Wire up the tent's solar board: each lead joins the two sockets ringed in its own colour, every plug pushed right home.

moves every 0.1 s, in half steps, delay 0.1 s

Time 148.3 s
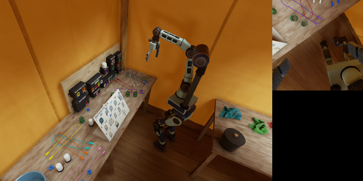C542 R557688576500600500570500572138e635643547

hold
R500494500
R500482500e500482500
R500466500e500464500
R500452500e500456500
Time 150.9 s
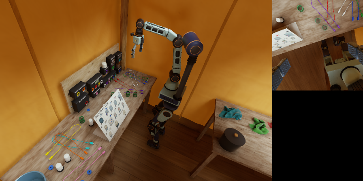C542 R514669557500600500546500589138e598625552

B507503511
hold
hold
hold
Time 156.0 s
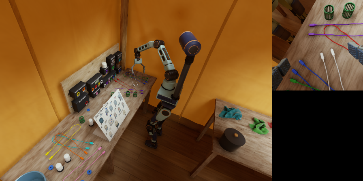C542 R531772632514584447403500474138e575665619

R500580500500498500460
R500592500500500500460
R503590499500500500460
R502582501502500501460
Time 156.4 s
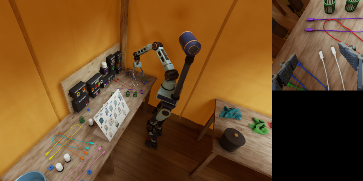C542 R531788632515584447404500473098e572675624

R500564500502500501460
R500546500502500501466
R500524500
hold
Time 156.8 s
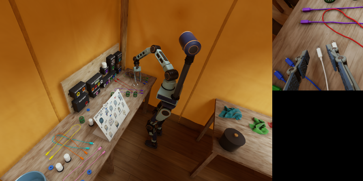C542 R532803632515584447404500473040e570685627

hold
hold
hold
hold
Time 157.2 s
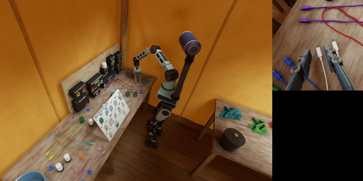C542 R532804632515584448404500473035e570685627

R500502500500500500491
R501506498
R501510498
R501512498500498500500
R501512498
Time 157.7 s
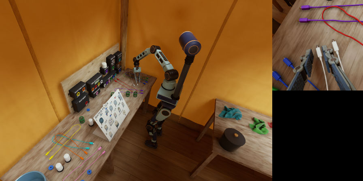C542 R532805632515584448404500473026e570686627

R501512498500498500500
R501510498
R499510497500498500500
R499510497
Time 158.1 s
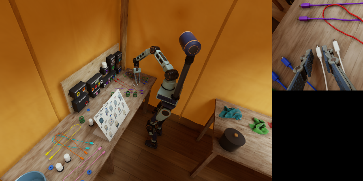C542 R532807631516584448404500472026e569687627

R501512498
R500512500
R500510500
R500510500
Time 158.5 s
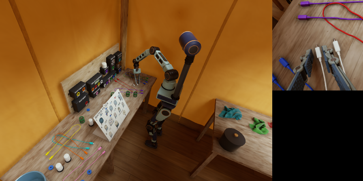C542 R532810631516584448404500471026e569689628

R500512500500498500500
R500512500
R500510500
R500510500
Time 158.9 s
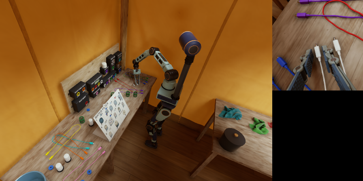C542 R532812631516584448405500470026e568691628

R500510500
R500500500
hold
hold
